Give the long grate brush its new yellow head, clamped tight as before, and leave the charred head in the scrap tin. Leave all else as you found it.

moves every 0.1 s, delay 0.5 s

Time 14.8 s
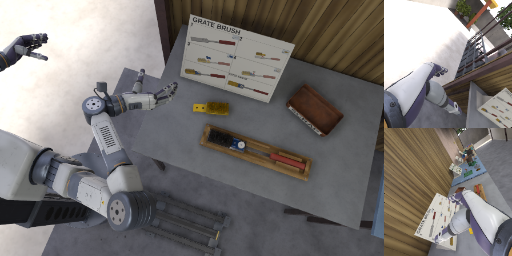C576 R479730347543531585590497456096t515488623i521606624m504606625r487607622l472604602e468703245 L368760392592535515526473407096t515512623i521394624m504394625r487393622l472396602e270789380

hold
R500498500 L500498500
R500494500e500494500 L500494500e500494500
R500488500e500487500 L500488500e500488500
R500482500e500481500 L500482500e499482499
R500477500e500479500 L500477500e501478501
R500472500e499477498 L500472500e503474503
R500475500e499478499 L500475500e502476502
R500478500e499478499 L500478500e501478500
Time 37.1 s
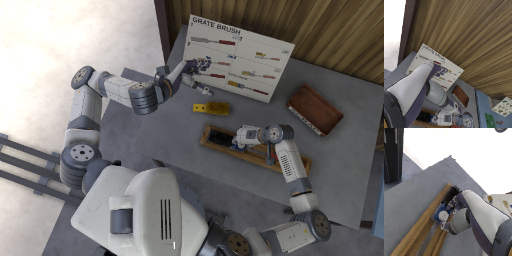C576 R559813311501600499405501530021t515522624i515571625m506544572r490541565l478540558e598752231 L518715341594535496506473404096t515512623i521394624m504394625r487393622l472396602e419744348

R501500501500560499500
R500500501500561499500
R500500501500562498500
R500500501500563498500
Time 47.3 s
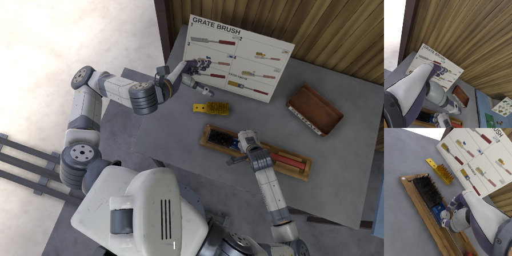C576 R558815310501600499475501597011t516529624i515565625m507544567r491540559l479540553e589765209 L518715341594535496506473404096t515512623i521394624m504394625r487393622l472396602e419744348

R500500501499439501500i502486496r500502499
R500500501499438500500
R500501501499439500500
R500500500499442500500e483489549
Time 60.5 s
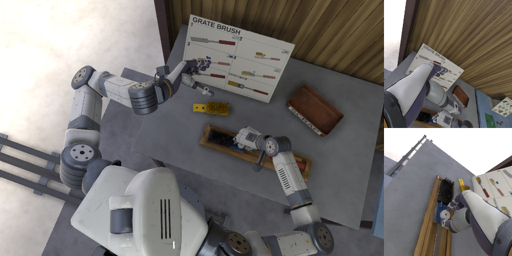C576 R559815310501600500412501548012t515528624i515566625m507545563r490542557l478541551e600753222 L518715341594535496506473404096t515512623i521394624m504394625r487393622l472396602e420744348

R500500500500451500500
R501500500499465500500
R501500500499482500500
hold
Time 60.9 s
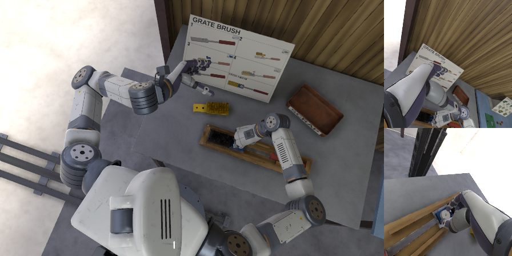C576 R559815310500600500406500465012t515528624i515566625m507545563r490543556l478542551e595752242 L518715341594535496506473404096t515512623i521394624m504394625r487393622l472396602e420744348

hold
Rt501511497i502487496
Rt501505499i501494499
Rt500499500i500501500
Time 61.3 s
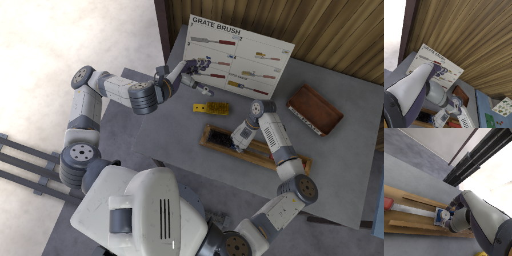C576 R559815310499600500443499418012t515528624i515566625m507545563r490543556l478542551e590749258 L518715341594535496506473404096t515512623i521394624m504394625r487393622l472396602e420744348

R500500500500502500500t500497500i500503500
R500497500500513500500t500496500i500504500
R500494500500527500500t500495500i500504500m500499504r500498502l500499501
R500494500500543500500m500499507r500498506l501498505
R500496499501554500500m500499507l500498504e518505458
R501498499500560500500m500500506l501499506
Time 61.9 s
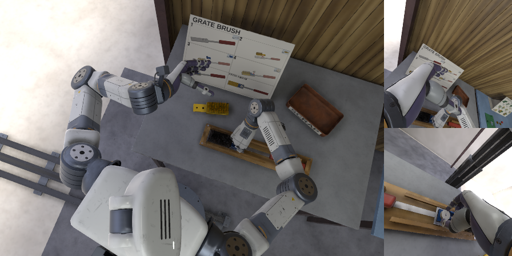C576 R559815310500600500445499416013t515527624i515567626m507545563r490543556l478542551e589749259 L518715341594535496506473404096t515512623i521394624m504394625r487393622l472396602e420744348

R501498499500561500500m500499503r500500502
R500500500501561500500m500500502r500500502l501499504
R500500500501561500500m500501502r500500502l500500502
R499500500501560500500r500500502l500500501e502506450
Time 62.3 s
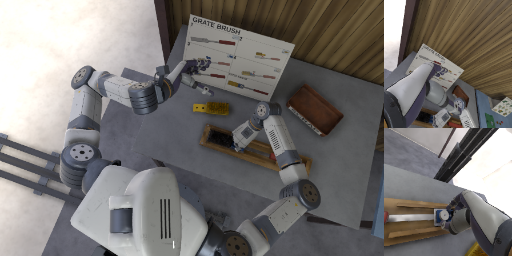C576 R559813311500600500420500440020t514522624i515572626m507544567r490541558l478541552e592750252 L518715341594535496506472404096t515512623i521394624m504394625r487393622l472396602e420744348

R497499500501558500500r500500502e486524453
R497499500502557500500e466543457
R499500500501557500500e457547466
R501500500501558499500
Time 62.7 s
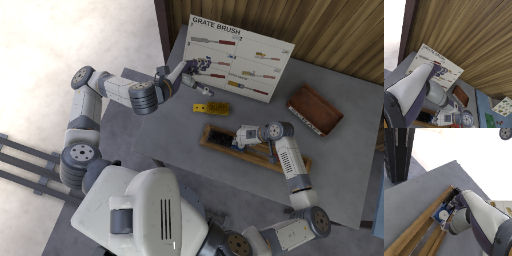C576 R559813310501600499402501520021t514522624i515572626m507543573r490540563l479539558e599752231 L518715341594535496506473404096t515512623i521394624m504394625r487393622l472396602e419744348

R501500501500560499500
R500500501500562499500
R500500501500562499500
R500500501500562498500
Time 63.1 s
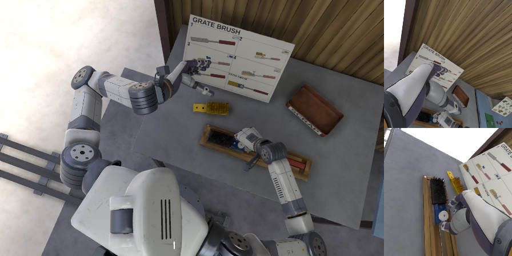C576 R558812310500600499448501585022t514522624i515572626m507544574r490540565l479539559e594761213 L518715341594535496506473404096t515512623i521394624m504394625r487393622l472396602e420744348

R499500500499562498500
R499500500499562499500e442516545
R499500500499562499500
R499501501499553498500
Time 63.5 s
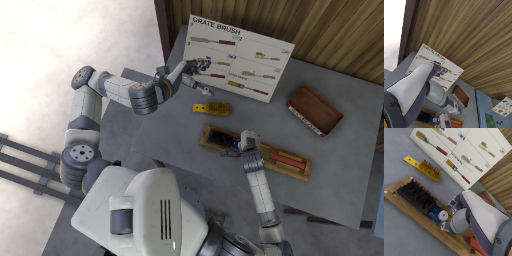C576 R559813310498600499528501596022t515522624i515572626m507544574r490540566l479539559e574777208 L518715341594535496506473404096t515512623i521394624m504394625r487393622l472396602e420744348

R498503500499542499500e471497537
R498505500499527499500
R500506500e498498511
R500505500499503500500
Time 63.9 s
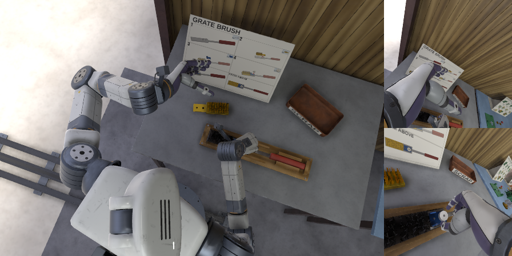C576 R559813310498600501591501540022t515522624i515572626m507544574r490540566l479539559e547789221 L518715341594535496506473404096t515512623i521394624m504394625r487393622l472396602e420744348

hold
hold
Rt501501500
hold
